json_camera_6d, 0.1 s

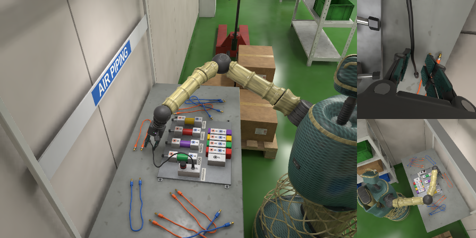R -149 136 1457, -30 69 65, -93 -38 -3, 36. Base. Camera 1078, -4 -77 -64
{"arm": {"position": [-0.149, 0.136, 1.457], "rotation": [-0.225, 0.613, -0.757, -0.926, -0.377, -0.029], "gripper": 0.036}, "base": [0.000, 0.000, 0.000]}

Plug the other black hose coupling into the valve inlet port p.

{"arm": {"position": [-0.139, 0.109, 1.433], "rotation": [-0.226, 0.613, -0.757, -0.926, -0.376, -0.029], "gripper": 0.036}, "base": [0.000, 0.000, 0.000]}
